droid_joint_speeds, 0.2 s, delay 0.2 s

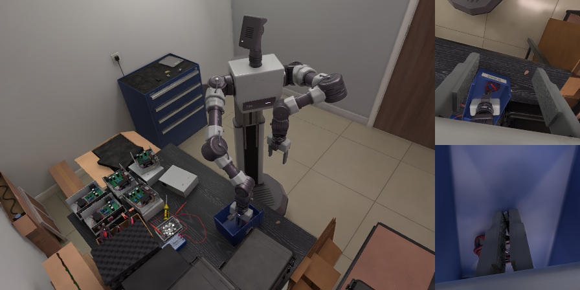R joints 73 18 -123 62 -53 -10 2, 555 -234 757, 10 -18 -98, -66 -74 7, 7. L joints 110 8 -111 121 -65 8 149, 388 22 1039, -1 0 -100, 80 60 -1, 75. Torso joints 820. Camera 1339 -362 2102, -73 7 -68, 18 98 -9

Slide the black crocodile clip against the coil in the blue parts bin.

[0.00, 0.09, 0.00, 0.13, 0.16, -0.08, -0.78, 1.00, -0.01, 0.00, 0.00, 0.00, 0.00, -0.01, 0.00, 0.28, 0.003]
